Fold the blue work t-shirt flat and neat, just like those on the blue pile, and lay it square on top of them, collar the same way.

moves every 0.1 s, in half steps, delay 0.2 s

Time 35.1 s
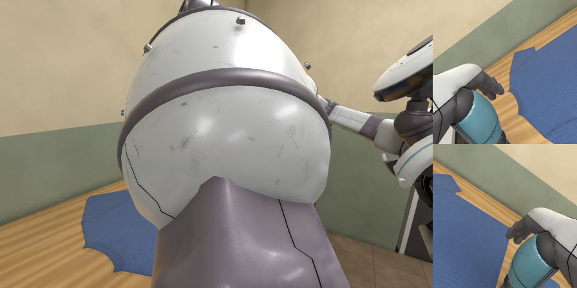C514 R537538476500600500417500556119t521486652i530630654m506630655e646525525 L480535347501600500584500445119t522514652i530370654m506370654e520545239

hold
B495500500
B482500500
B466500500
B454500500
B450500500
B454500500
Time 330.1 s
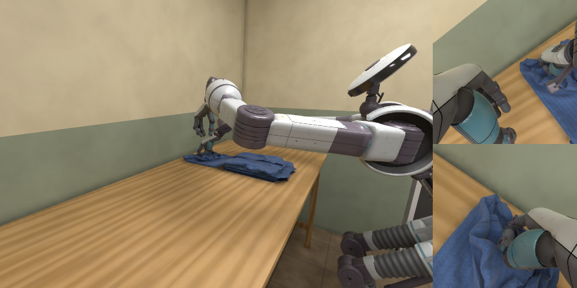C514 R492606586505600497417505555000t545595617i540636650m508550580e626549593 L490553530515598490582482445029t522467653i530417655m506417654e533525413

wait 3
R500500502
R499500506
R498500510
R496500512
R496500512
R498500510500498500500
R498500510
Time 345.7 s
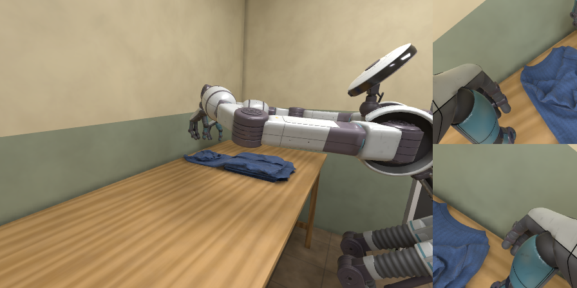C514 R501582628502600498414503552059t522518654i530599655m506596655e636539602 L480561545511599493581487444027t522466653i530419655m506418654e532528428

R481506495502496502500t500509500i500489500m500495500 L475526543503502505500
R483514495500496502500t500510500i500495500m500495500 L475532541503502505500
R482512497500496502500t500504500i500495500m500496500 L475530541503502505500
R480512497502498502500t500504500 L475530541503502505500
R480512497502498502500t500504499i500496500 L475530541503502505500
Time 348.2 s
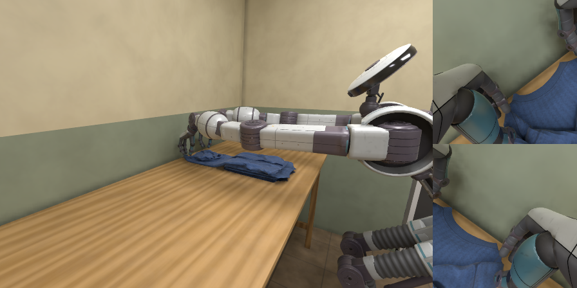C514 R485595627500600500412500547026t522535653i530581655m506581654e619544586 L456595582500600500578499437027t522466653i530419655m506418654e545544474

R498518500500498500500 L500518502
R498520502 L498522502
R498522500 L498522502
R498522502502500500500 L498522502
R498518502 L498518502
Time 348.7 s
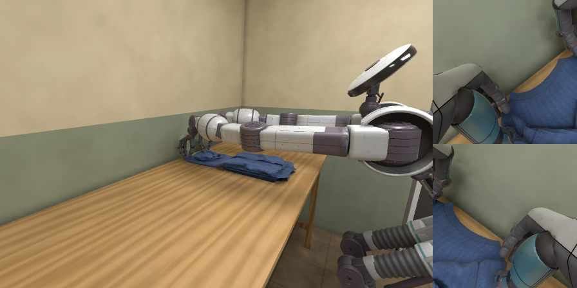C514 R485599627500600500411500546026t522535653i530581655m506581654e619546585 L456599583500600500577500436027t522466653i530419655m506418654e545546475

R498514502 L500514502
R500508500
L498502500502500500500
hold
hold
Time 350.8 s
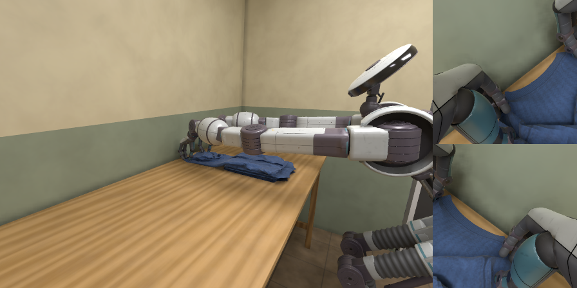C514 R485606627500600500411500546026t521535653i530581655m506581654e618550583 L456605583499600501577501436026t521465653i530419655m506418654e546550476

hold
Rt500499500
Lt501502500
hold
Rt500501500i500498500m500498500 Lt501498500i500502500m500501500
R500508502t500504500i500494500m500495500 Lt500495500i500505500m500505500
Li500505500
Rt500504500i500494500m500495500 Lt500494500i500506500m500505500
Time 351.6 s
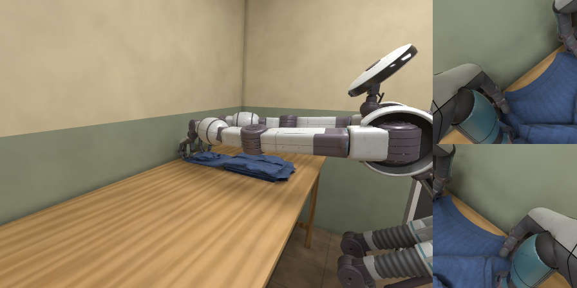C514 R485606627500600500411500546024t521535653i530580655m505580654e618550583 L456605583500600500577501436024t521464653i530420655m506419654e546550476

R498510502t500504500i500494500m500495500 L498510502t500494500i500506500m500505500
Rt500505500i500494500m500495500 Lt501494500i500506500m500505500
Rt500505500i500493500m500494500 Lt501493499i500506499m500505500
Rt500506500i500493500m501494500 Lt501498499i500507499m500505500
Rt500502499i500493499m501494499 Li500506500m500505500
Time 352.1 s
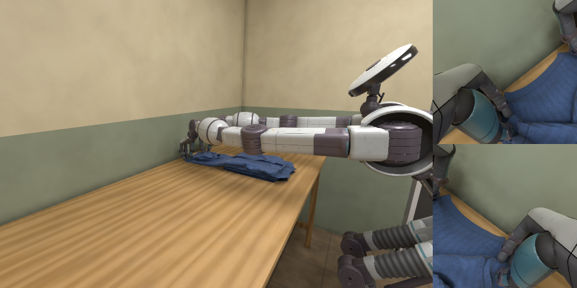C514 R485606627500600500411500546012t521539654i530571655m505573655e618550584 L456605583500600500577501436010t521459654i530428655m506427654e546550476

Rt500501499i500492498m500494499 Li500505500m500505500
Ri500495499m500494499 Li500506500m500505500
Rm500495500 Li500506499m500505500
Ri500499500m500498500 Lm500506500
Rt501510498i500495498m500498499 Lt501494499m500502499
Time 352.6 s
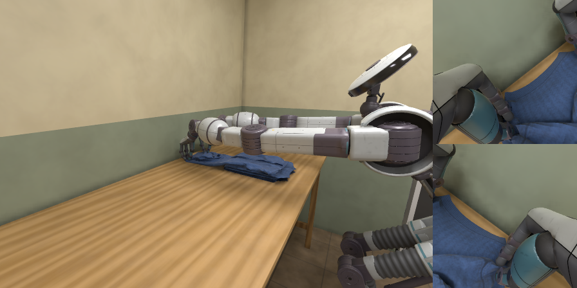C514 R485606627500600500411500546003t521539653i530562655m506565655e618550584 L456605583500600500577501436003t521458653i530436655m506435655e546550476

Rt502518495i499490496m500495497 Lt502485496i499509496m500503497
Rt502524492i499487494m501493496 Lt503477493i499514494m500505496
R498510502t502522493 Lt503477492i499514494m500506497
L498510500
R498510500
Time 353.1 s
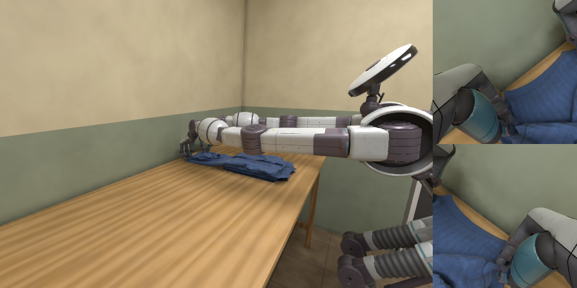C514 R485606627500600500411500546000t522543653i530561654m506562653e618550584 L456605583500600500577501436000t520453652i529441653m506439653e546550476

Ri498486494
Rt502521493
hold
Rm500495498
L498510500
R500510500i499485494
hold
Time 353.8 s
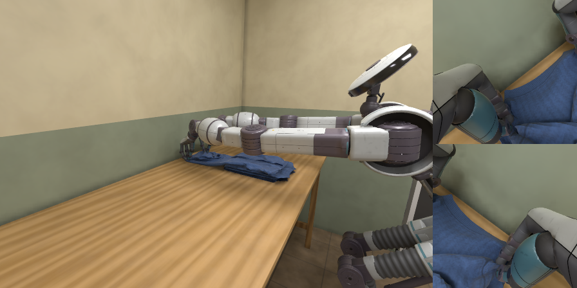C514 R485606627500600500411500546000t521544653i530561654m506562653e618550584 L456605583500600501577501436000t520452652i529441654m505439653e546550475

Rt502521493m500495498 L498512500
hold
Rt502522493m501494498 L496510499
hold
L498510500
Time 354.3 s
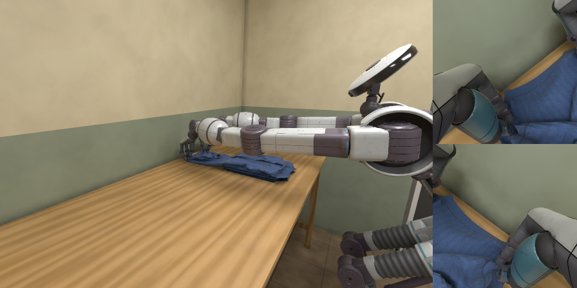C514 R485606627500600501411500546000t521544653i531561654m505561654e618550584 L456605583499600501577501436000t520452652i529441654m505439653e545550475

Rm500494497
hold
hold
hold
R500504500500500502500t502523492 L498504498
R502498498501500504500 L503498496502500502500
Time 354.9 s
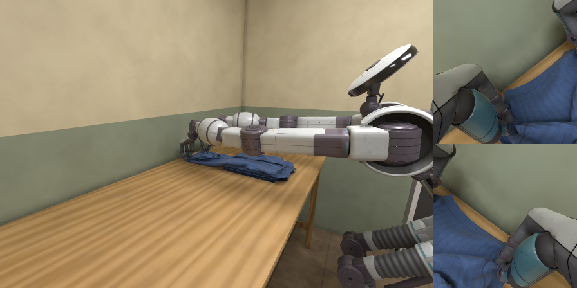C514 R485606627500600501411500546000t521544653i531561654m505560654e618550584 L456605583499600501577501436000t520452652i529441654m505439653e545550475

R506488499501500504500 L505488495503500505500
R509478495503500505500 L505478493503500505500
R509470493503500507500 L507472493503500505500
R509470495503500507500 L509472493503500505500
R509472495501500506500 L509474495503500505500
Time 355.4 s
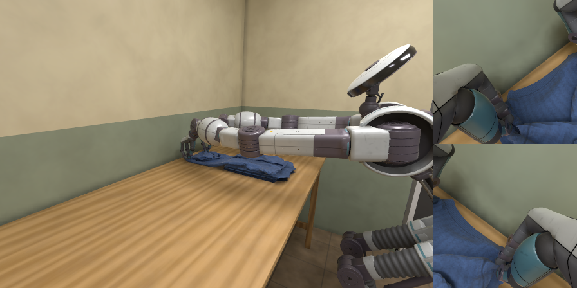C514 R486602626496600503411496546000t521544653i531561654m506559653e623550590 L457602582496600503577504437000t520452652i529441654m505439653e542550469

R509476495501500506500 L507476495503500505500
R507480497501500504500 L507480495504500503500
R504484499502500502500 L505484495504500503500
R503490496
hold
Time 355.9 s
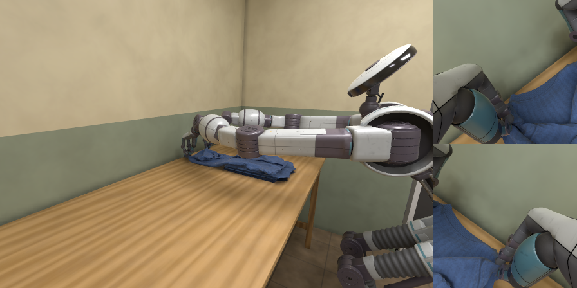C514 R488595625491599505412490546000t519546653i531561654m506556652e630549597 L459595580492600506577510437000t519452652i529441654m505439653e539548461

hold
hold
hold
hold
hold
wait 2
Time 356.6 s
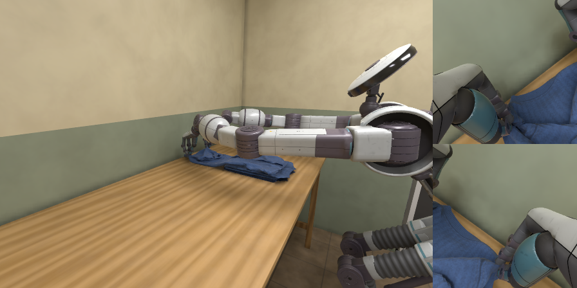C514 R489595625491599505412490546000t519546653i531561654m506556652e631549597 L459595580492599506577510437000t519452652i529441654m505439653e539548459

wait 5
L500506498498500498500
L502512498497500495500
L502518498497500495500
L503520496495500493500
L503522496495500493500
L503520496495500493500e506498513
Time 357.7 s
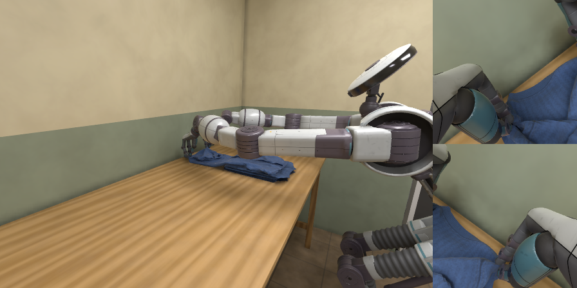C514 R489595625491599505412490546000t519546653i531561654m506556652e631549597 L459598580495600504577507437000t519452652i529441654m505439653e539549461

L501518496495500495500
L500512498497500495500
L502508498
hold
hold
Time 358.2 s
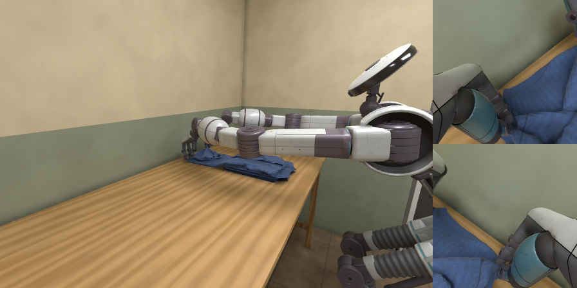C514 R489595625491599505412490546000t519546653i531561654m506556652e631549597 L460602579501600500577500436000t519452652i529441654m505439653e541549464

L500500500
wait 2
Lt504484494i500511495m501503498
Lt503495498i501499499m500494500
Lt502508501i501485501m500487501
Lt502514501i500482501m500487500
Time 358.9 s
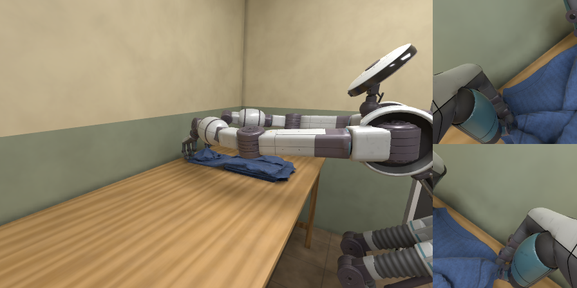C514 R489595625491599505412490546000t519546653i531561654m506556652e631549597 L460602578500600500577500436000t520451652i529440654m506439653e541550464

Lt501514502i500486501m500485501
Lt500508501i500490500
Li500495500m500495501
hold
hold
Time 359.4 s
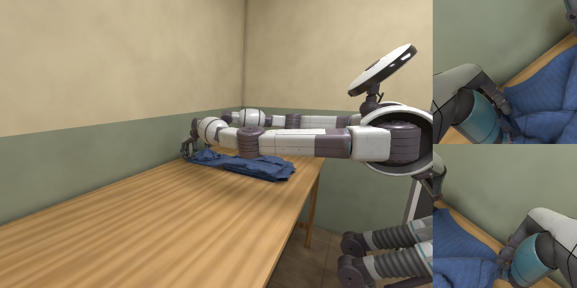C514 R489595625491599505412490546000t519546653i531561654m506556652e631549597 L460602578500600500577500436024t521465653i530420655m506419654e541550464

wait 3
L500498500
L500494500
L500492500
L500492502
L500488502
L499482504498500500500
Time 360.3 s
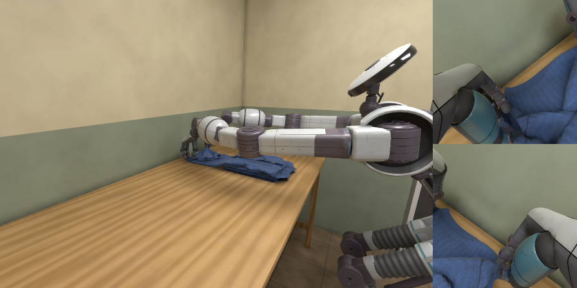C514 R489595625491599505412490546000t519546653i531561654m506556652e631549597 L460601578500600500577500436026t521465653i530419655m506419655e541549464

L497478504
L497478508
L494480509498500500500
L494486511
L492490515498500498500
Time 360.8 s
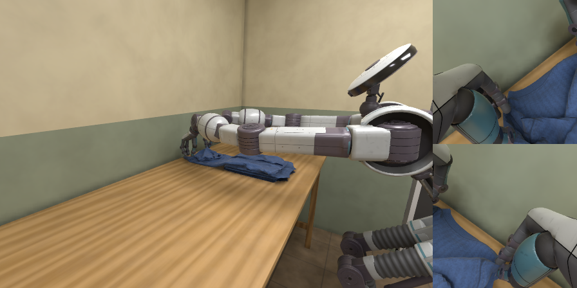C514 R489595625491599505412490546000t519546653i531561654m506556652e631549597 L460597580501600499577499436026t521465653i530419655m506419655e541547467

L487492516496500497500
L489494518496500497500
L489498517
L492500511498500500500
L497500506
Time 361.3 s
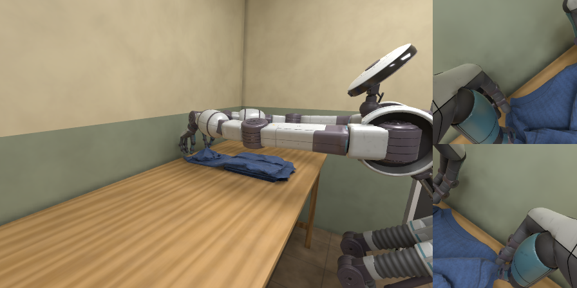C514 R489595625491599505412490546000t519546653i531561654m506556652e631549597 L457594583503600497577496436026t521465653i530419655m506419655e548543480

hold
hold
hold
L500506502
L502514502500502502500
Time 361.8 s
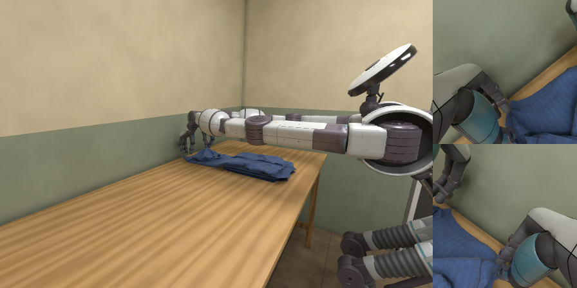C514 R489595625491599505412490546000t519546653i531561654m506556652e631549597 L457594585504600496577495436026t521465653i530419655m506419655e551541486

L503522505497504504500
L502526502497504504500
L504528503500504502500
L504526503499504504500
L502522502
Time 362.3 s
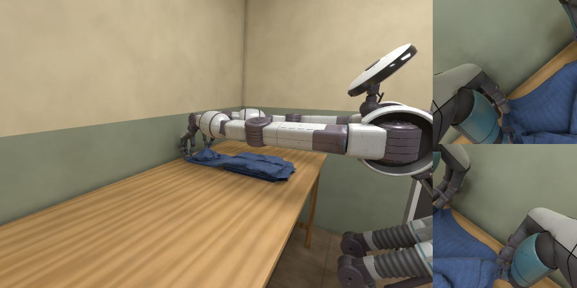C514 R489595625491599505412490546000t519546653i531561654m506556652e631549597 L457598586501600495576496435026t521465653i530419655m506419655e551544486

L504516503498502502500
hold
L502502502
hold
hold
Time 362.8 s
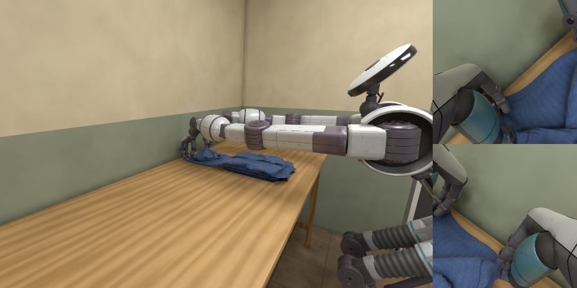C514 R489595625491599505412490546000t519546653i531561654m506556652e631549597 L458603586499600494574496433026t521465653i530419655m506419655e551547485

hold
L500502500
L500504500
L500506500
L500508500
L500508500
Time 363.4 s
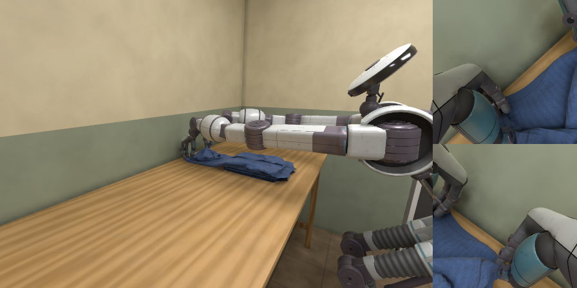C514 R489595625491599505412490546000t519546653i531561654m506556652e631549597 L457603586499600494574496433026t521465653i530419655m506419655e551547486

L500508498
L500508498
L498508500
L498510500
hold
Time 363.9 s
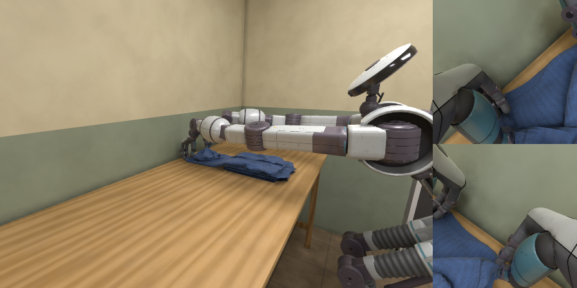C514 R489595625491599505412490546000t519546653i531561654m506556652e631549597 L457605586499600494574496433026t521465653i530419655m506419655e551548485

L500508498500500500500
hold
L498510500
hold
Lm500499500
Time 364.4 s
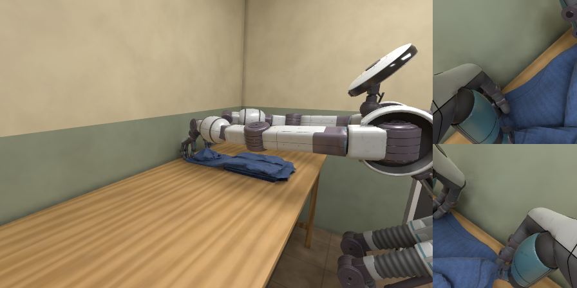C514 R489595625491599505412490546000t519546653i531561654m506556652e631549597 L457605586499600494574497433026t521465653i530419655m506419655e551548484

hold
hold
L500510498t500496500i500503500m500504500
R498502502 Lt500495500i500504500m500505500
Lt500495500i500505500m500505500
Lt500495500i500505500m500505500
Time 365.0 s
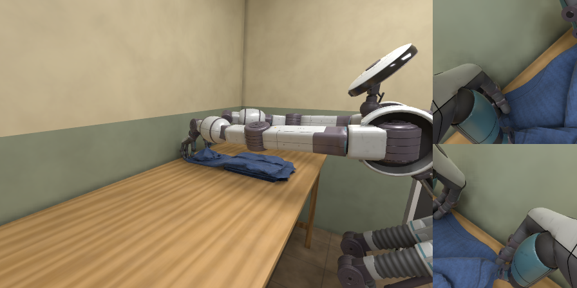C514 R489594625491599505412490546000t519546653i531561654m506556652e631549597 L457605586499600494574497433025t521465653i530420655m506419654e551548485

L500508500t500494500i500505500m500505500
Lt500494500i500505500m500505500
Lt500493500i500505500m500505500
L498510500t501493499i500505500m500506500
Lt501492499i500506500m500506500
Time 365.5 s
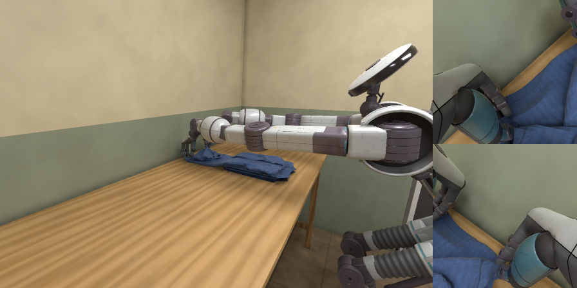C514 R489595625491599505412490546000t519546653i531561654m506556652e631549597 L458605586499600494574497433012t521459654i530427655m506427655e551548485

Lt501497499i500506500m500506500
Li500507499m500507499
L500510498t500496499i500504499m500502499
Lt501488497i500507497m501503498
Lt502479493i499512495m501505496
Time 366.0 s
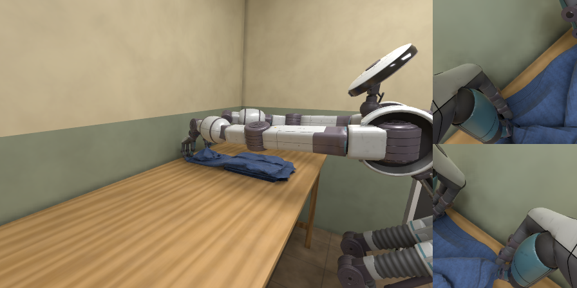C514 R489594625491599505412490546000t519546653i531561654m506556652e631549597 L457605586499600494574497433002t521456654i530433656m505435656e551548485

Lt503475492i499515494m501508496
hold
Lt503477492
Lt503476491
Li499516493m500509495
L500510500
hold
Lm501509496
hold
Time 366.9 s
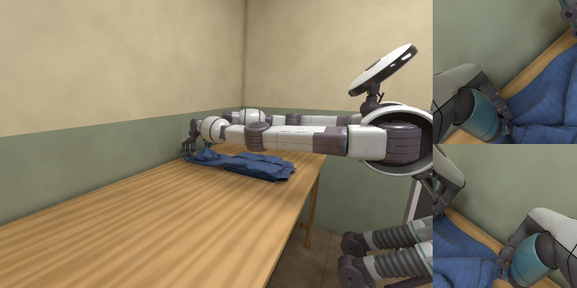C514 R489594625491599505412490546000t519546653i531561654m506556652e631549597 L458605586499600494574497433000t521453654i529434655m505434655e551548484

hold
L500510498
hold
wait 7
L500504498502500500500
L503496494504500501500
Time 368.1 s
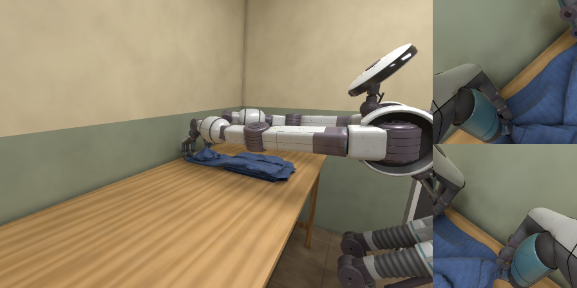C514 R489594625491599505412490546000t519546653i531561654m506556652e631549597 L458605586499600494574497433000t521453654i529433655m505434655e550548483

L503488492506500503500
L506480491508500503500
L508474489508500503500i500516494
L509472491510498504500
L507474493510498504500
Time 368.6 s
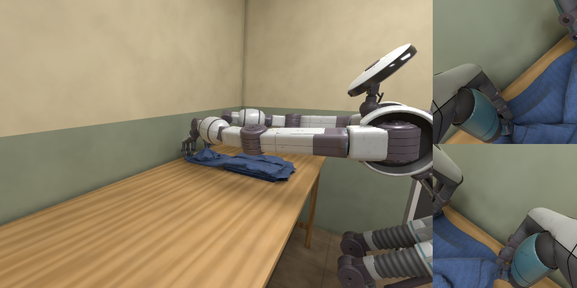C514 R488595625491599505412490546000t519546653i531561654m506556652e631549597 L458603584497600498574501433000t521453654i529434655m505435655e545550474

L506478491508500503500
L505482493506500503500
L505486495506500501500
L504492499
hold
